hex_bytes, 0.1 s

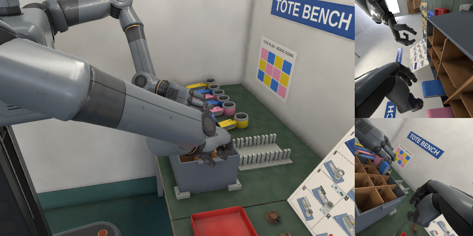R 99 439 552, 27 94 22, 74 -35 58, 18, tips 17 29 123, 25 64 124, 6 64 124, -13 41 66. L 87 421 794, 87 42 24, -37 26 89, 44, tips 17 -16 124, 26 -77 125, 6 -77 124, -13 -40 66. Base. Camera 1403, 0 50 87, 100 1 0

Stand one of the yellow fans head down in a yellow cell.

800800800800800800D038008008008008008008008008008008008007CD86F7DD7AC7E061E894800800800800800800800800800800800800800800800
